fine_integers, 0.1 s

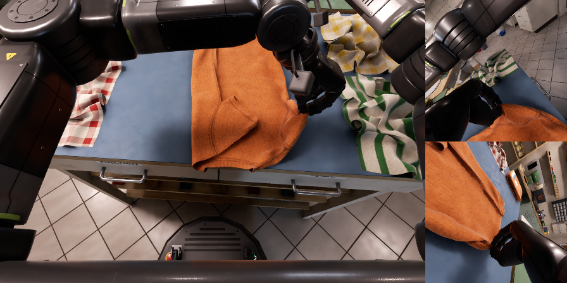R 707 -173 907, 38 -7 -92, 10 99 -4, 1, tips 16 41 124, 21 57 125, 4 57 125, -13 53 122, -27 55 109. L 381 -206 946, 0 -4 -100, 0 100 -4, 0, tips 15 -42 123, 21 -57 125, 4 -56 125, -13 -51 122, -28 -54 109. Base. Head 0 56. Camera 112 -2 1299, 47 0 -88, 0 -100 0
70748,-17332,90750,1205,27442,-805,51,1574,4132,12363,2087,5677,12463,411,5690,12480,-1270,5268,12167,-2738,5457,10926,38080,-20583,94554,-7,31360,-677,0,1548,-4192,12270,2129,-5677,12528,430,-5641,12454,-1252,-5144,12193,-2785,-5375,10940,0,0,0,-17,9792

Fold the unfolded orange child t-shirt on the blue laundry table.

70907,-16872,91315,1350,27244,-1304,8,1573,4288,12320,2081,5523,12400,412,5552,12438,-1269,5234,12165,-2704,5425,10923,37894,-19420,95842,-8,31355,-1212,42,1566,-4804,12060,2083,-5115,12333,438,-5433,12366,-1253,-5136,12193,-2774,-5439,10939,-4,-3,0,-1,9776
